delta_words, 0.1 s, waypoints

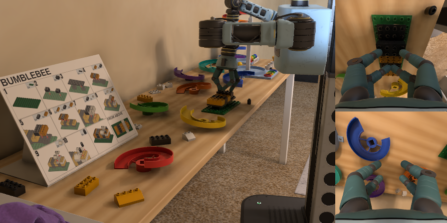R 303 303 1975, -2 100 -1, -19 -1 -98, 40, tips 18 -28 131, 19 28 131, -19 27 131, -19 -27 131. L 231 413 1640, -9 99 -12, 87 2 -48, 34, tips 18 24 131, 19 -26 132, -19 -7 126, -19 6 126. Base. Camera 492, 0 30 95, 100 0 0

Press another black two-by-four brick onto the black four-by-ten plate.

R right 0 tipaway 0 open 1t500499501i500501500m500500500r500500500 L left 1 down 6 near 1 tipaway 0 close 15t500485495i500524492m500504498r500496498 B500500500
